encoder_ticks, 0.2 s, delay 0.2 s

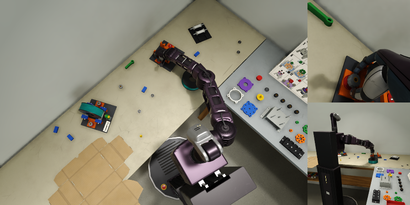R joints 70 25 -83 43 72 -39 12, 687 -190 37, 0 0 -100, 98 18 0, 16, tips 7 20 104, 19 59 105, 6 38 58, -8 34 53, -18 33 47. Torso joints 691. Base. Camera 93 168 1305, 26 -13 -96, -48 -87 -1
2846,2338,1099,2538,2863,1605,2180,16,7,20,104,19,59,105,6,38,58,-8,34,53,-18,33,47,691,0,0,2048

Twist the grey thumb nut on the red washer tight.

2846,2338,1099,2539,2863,1605,2181,0,7,38,103,20,40,101,6,38,57,-8,34,53,-17,33,47,691,0,0,2048
